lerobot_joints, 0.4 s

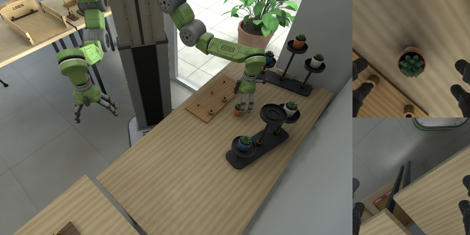R joints 9 -37 71 84 107 163 8, 387 -246 241, 0 0 -100, 0 100 0, 126, tips 18 -74 147, 18 74 147, -18 74 147, -18 -74 147. L joints 39 -26 58 65 140 118 -88, 354 419 104, 0 0 -100, 99 -17 0, 111, tips 19 63 147, 18 -63 147, -18 -63 147, -18 64 147. Torso joints 830. Base. Camera 1015 -47 930, -61 12 -79, 22 97 -2
{"right_j1.pos": 9.2, "right_j2.pos": -37.0, "right_j3.pos": 71.0, "right_j4.pos": 83.6, "right_j5.pos": 107.1, "right_j6.pos": 162.6, "right_j7.pos": 7.9, "right_grip.pos": 100, "right_thumb_x.pos": 18.4, "right_thumb_y.pos": -73.8, "right_thumb_z.pos": 146.7, "right_index_x.pos": 18.4, "right_index_y.pos": 73.7, "right_index_z.pos": 146.7, "right_middle_x.pos": -18.4, "right_middle_y.pos": 73.7, "right_middle_z.pos": 146.7, "right_ring_x.pos": -18.4, "right_ring_y.pos": -73.6, "right_ring_z.pos": 146.7, "left_j1.pos": 39.1, "left_j2.pos": -26.4, "left_j3.pos": 57.6, "left_j4.pos": 64.8, "left_j5.pos": 140.5, "left_j6.pos": 117.9, "left_j7.pos": -88.4, "left_grip.pos": 88, "left_thumb_x.pos": 19.0, "left_thumb_y.pos": 63.5, "left_thumb_z.pos": 147.1, "left_index_x.pos": 18.4, "left_index_y.pos": -63.0, "left_index_z.pos": 146.9, "left_middle_x.pos": -18.4, "left_middle_y.pos": -62.8, "left_middle_z.pos": 146.8, "left_ring_x.pos": -18.4, "left_ring_y.pos": 63.7, "left_ring_z.pos": 147.1, "t1.pos": 830.1, "forward.pos": 0.0, "left.pos": 0.0, "turn_left.pos": 0.0}

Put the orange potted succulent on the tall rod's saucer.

{"right_j1.pos": 9.2, "right_j2.pos": -37.0, "right_j3.pos": 71.0, "right_j4.pos": 83.7, "right_j5.pos": 107.1, "right_j6.pos": 162.6, "right_j7.pos": 7.9, "right_grip.pos": 100, "right_thumb_x.pos": 18.4, "right_thumb_y.pos": -73.8, "right_thumb_z.pos": 146.7, "right_index_x.pos": 18.4, "right_index_y.pos": 73.6, "right_index_z.pos": 146.7, "right_middle_x.pos": -18.4, "right_middle_y.pos": 73.6, "right_middle_z.pos": 146.7, "right_ring_x.pos": -18.4, "right_ring_y.pos": -73.6, "right_ring_z.pos": 146.7, "left_j1.pos": 38.7, "left_j2.pos": -22.0, "left_j3.pos": 49.0, "left_j4.pos": 61.8, "left_j5.pos": 145.8, "left_j6.pos": 107.7, "left_j7.pos": -82.7, "left_grip.pos": 64, "left_thumb_x.pos": 18.5, "left_thumb_y.pos": 50.7, "left_thumb_z.pos": 147.1, "left_index_x.pos": 18.4, "left_index_y.pos": -45.7, "left_index_z.pos": 146.9, "left_middle_x.pos": -18.4, "left_middle_y.pos": -44.5, "left_middle_z.pos": 146.8, "left_ring_x.pos": -18.4, "left_ring_y.pos": 46.6, "left_ring_z.pos": 147.1, "t1.pos": 830.1, "forward.pos": 0.0, "left.pos": 0.0, "turn_left.pos": 0.0}
